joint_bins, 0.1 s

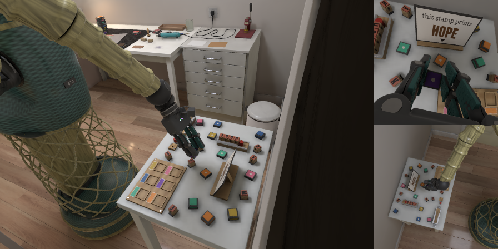R joints 129 11 30 114 70 42 121, 767 -78 861, 52 -13 -84, -25 -97 0, 31. Torso joints 585. Base. Camera 991 -582 1427, -33 70 -64, 93 35 -10

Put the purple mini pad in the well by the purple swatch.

131 138 123 136 114 125 128 44 128 128 128 128
